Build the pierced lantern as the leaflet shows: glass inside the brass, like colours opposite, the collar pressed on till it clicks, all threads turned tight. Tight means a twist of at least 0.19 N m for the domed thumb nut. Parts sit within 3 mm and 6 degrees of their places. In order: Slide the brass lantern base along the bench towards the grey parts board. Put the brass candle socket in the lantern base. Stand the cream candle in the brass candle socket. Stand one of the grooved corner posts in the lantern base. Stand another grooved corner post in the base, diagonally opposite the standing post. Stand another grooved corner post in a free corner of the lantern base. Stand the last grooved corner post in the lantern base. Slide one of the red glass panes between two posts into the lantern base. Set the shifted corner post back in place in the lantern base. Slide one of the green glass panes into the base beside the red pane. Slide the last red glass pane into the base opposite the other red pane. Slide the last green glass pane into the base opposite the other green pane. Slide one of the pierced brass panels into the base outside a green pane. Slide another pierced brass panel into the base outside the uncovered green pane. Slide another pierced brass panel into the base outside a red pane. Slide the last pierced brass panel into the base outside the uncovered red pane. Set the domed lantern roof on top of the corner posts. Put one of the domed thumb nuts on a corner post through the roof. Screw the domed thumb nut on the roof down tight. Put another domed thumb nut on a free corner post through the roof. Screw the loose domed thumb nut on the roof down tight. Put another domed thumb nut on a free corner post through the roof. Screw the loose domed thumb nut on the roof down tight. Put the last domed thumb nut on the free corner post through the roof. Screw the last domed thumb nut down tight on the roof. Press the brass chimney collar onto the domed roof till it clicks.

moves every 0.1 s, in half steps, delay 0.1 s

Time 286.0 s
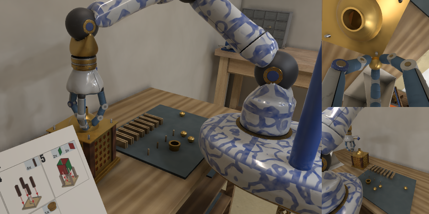C523 R454588419500600501586500450019t500483646i516508647m485509646e517499464

hold
R500500500
R500504500
R501508502498500501500
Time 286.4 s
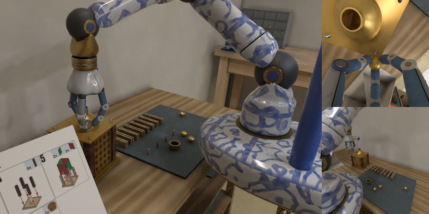C523 R454588419500600500586500450019t500483646i515509646m485509646e517499464

R501510502
R501510502
R503510500
R503510500
